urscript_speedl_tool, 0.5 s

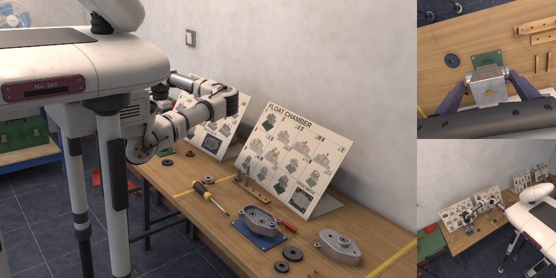R -168 625 1430, 1 100 0, -60 1 80, 85. Base. Camera 753, 2 43 90, 100 -6 0

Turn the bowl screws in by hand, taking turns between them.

speedl(in_tool([-0.022, 0.030, -0.001, 0.00, 0.00, 0.00]), a=5)
rq_move(59)
set_base([0.000, 0.000, -0.003])
